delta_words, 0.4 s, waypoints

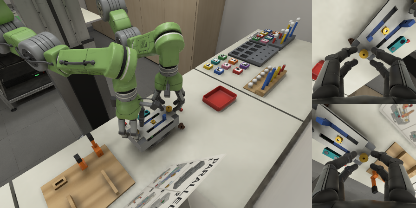R -98 465 367, 0 100 0, -19 0 -98, 31, tips 19 -23 147, 18 24 146, -18 23 146, -18 -24 146. L 22 466 474, 0 100 0, -99 0 13, 30, tips 18 23 146, 18 -23 147, -18 -23 147, -18 23 146. Base. Camera 582, -4 69 72, 100 6 0

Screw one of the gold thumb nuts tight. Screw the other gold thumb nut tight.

R left 1 down 6 close 9t500505500i500495500m500495500r500505500 L down 5 tipaway 0 close 8t500496500i500505500m500505500r500495500 B500500500
